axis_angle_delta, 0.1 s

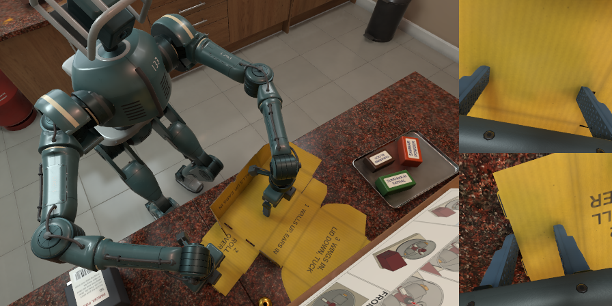R 548 -250 15, 0 9 -100, 1 100 9, 43. L 578 45 15, 0 0 -100, 0 100 0, 103. Base. Camera 713 -309 849, -37 41 -84, 79 62 -5

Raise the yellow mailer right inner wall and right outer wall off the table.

right position: 0.2 0.8 -0.2; rotation: 0.91 0.16 0.38 1.1; gripper: 4.0
left position: 0.1 -0.1 -2.1; rotation: -0.95 0.30 -0.10 0.6; gripper: 10.4
base: 0.0 0.0 0.0
